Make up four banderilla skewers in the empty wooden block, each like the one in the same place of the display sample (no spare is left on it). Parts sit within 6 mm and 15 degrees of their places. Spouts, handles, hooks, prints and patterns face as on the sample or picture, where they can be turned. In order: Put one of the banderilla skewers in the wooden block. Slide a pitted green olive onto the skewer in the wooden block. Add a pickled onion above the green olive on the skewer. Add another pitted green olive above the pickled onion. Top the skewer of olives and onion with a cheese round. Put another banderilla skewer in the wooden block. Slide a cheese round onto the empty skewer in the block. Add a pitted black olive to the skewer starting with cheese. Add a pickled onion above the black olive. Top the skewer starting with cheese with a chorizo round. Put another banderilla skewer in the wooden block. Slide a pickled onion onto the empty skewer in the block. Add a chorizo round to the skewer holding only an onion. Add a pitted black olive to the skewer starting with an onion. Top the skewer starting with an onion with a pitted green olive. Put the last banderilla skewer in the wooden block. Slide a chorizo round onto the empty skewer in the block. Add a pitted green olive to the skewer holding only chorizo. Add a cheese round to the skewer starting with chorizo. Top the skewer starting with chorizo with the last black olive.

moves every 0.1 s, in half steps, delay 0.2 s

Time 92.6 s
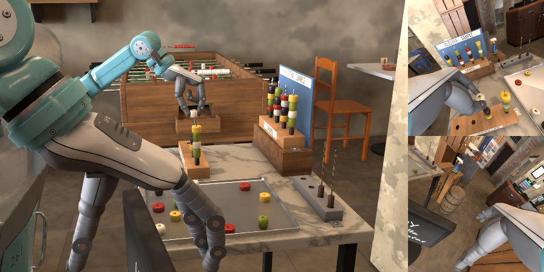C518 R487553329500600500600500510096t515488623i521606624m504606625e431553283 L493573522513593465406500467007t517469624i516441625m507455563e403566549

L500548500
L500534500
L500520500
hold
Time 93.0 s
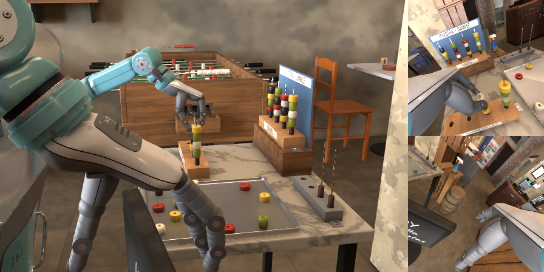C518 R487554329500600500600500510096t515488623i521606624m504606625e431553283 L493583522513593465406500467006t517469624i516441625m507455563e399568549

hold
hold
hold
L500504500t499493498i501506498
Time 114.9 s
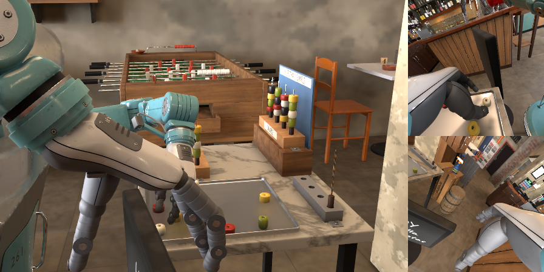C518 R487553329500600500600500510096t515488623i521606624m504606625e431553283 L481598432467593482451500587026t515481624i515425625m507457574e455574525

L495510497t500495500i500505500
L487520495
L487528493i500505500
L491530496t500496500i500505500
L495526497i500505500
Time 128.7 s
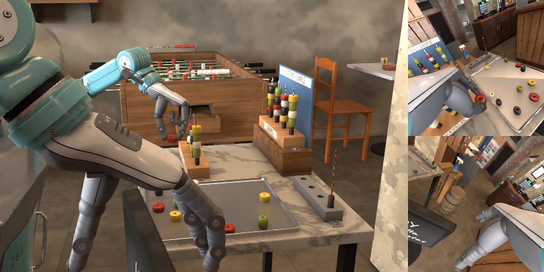C518 R487554329500600500600500510096t515488623i521606624m504606625e431553283 L480576501500593462400501502011t515473624i516439625m507456563e399567549

L513456591500492500500
L523462593502492500500
L531468593502494500500
L537474594502494500500
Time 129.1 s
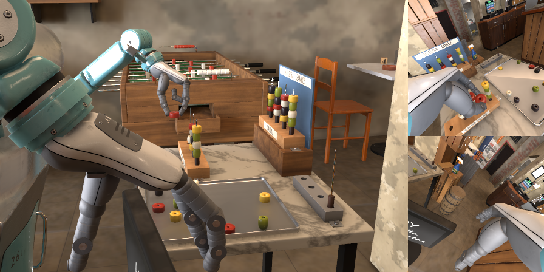C518 R487553329500600500600500510096t515488623i521606624m504606625e431553283 L482566520501593462400500497011t515473624i516439625m507456563e401566549

L537482588502494500500e539490498
L532492572e531490496
L522500550502496500500
L513506525
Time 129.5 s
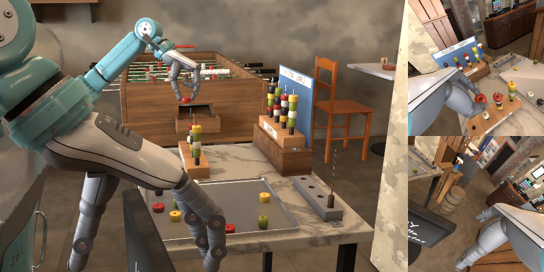C518 R487553329500600500600500510096t515488623i521606624m504606625e430553283 L490562539502593462400500493011t515473624i516439625m507456563e410564549

L505506507
hold
hold
Lt503480494m500499500
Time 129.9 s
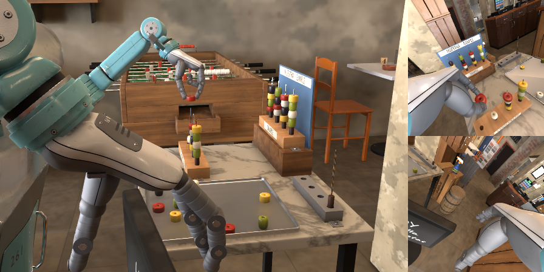C518 R487553329500600500600500510096t515488623i521606624m504606625e431553283 L491563541503593463400500492011t515473624i516439625m507456563e411564548

hold
L500500498
L501506488
L499514477
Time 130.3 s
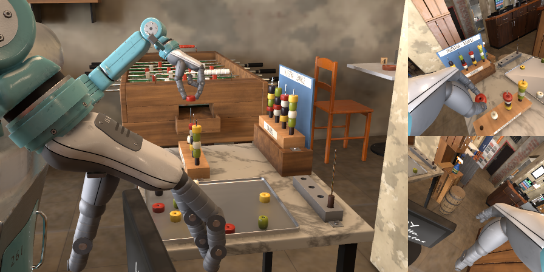C518 R487554329500600500600500510096t515488623i521606624m504606625e431553283 L491563541503593463400500492011t516473624i516439625m507455563e411564548

L498518479
L499516487
L501516496
L500516500
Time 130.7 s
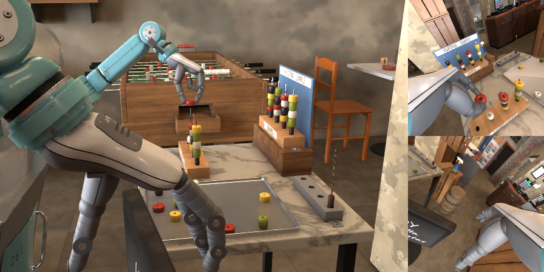C518 R487554329500600500600500510096t515488623i521606624m504606625e431553283 L491566537503593463400500492011t516473624i516439625m507455563e408565549

L500520500
L500522500
L500538500
L500556500
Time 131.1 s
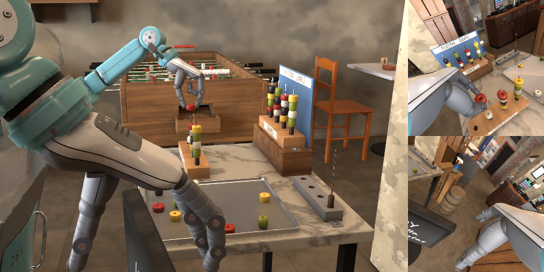C518 R487553329500600500600500510096t515488623i521606624m504606625e431553283 L491569537503593463400500492011t517473624i516438625m507455563e406566549

L500568502
L502570500
L502566500
L500558500
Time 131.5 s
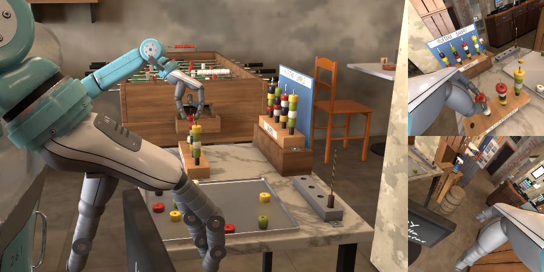C518 R487554329500600500600500510096t515488623i521606624m504606625e431553283 L491580537503593463400500492011t517473624i516438625m507455563e401567549

L500546500
L500534500
L500522500
hold
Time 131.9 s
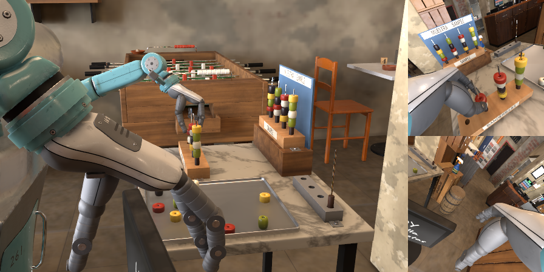C518 R487554329500600500600500510096t515488623i521606624m504606625e431553283 L491589537503593463400500492011t517473624i516438625m507455563e398568549

hold
L500504500t500490497i501510497
L500502500t499500500i500501500
L500500500t500501500i500499500
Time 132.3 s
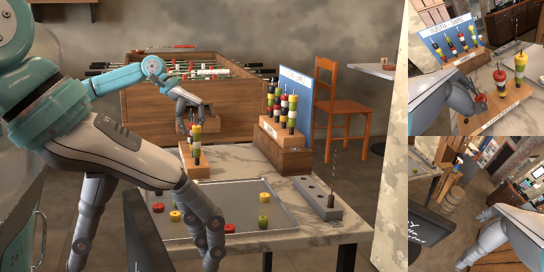C518 R487554329500600500600500510096t515488623i521606624m504606625e431553283 L491589537503593463400500492012t517474624i516438625m507455563e397568550

Lt500501500i500498500
L500498500t500501500i500498500
L502492500t500502500i500498500
L502474500500502500500t500508500i500490500m500502503
L500452498500506498500t499506500m500501506
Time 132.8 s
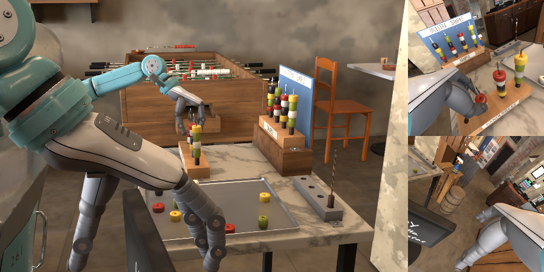C518 R487553329500600500600500510096t515488623i521606624m504606625e431553283 L491588537502593463400500492016t517476624i516435626m507455563e398568550

L497428487500512500500t499503500m500500506
L493412476500518500500m500500506
L490412453500522500500t499499500m499500505
L484426431500522500500m499501504
